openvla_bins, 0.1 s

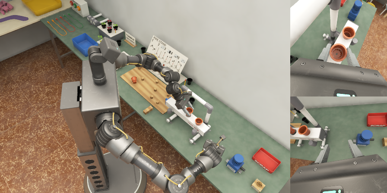R 427 289 1430, 39 0 92, 84 41 -36, 60. L 306 101 1620, 59 73 34, -52 67 -54, 48. Base. Camera 2294, 0 -65 -76

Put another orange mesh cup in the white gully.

128 128 128 128 128 128 138 128 131 131 128 128 128 106 128 128 128
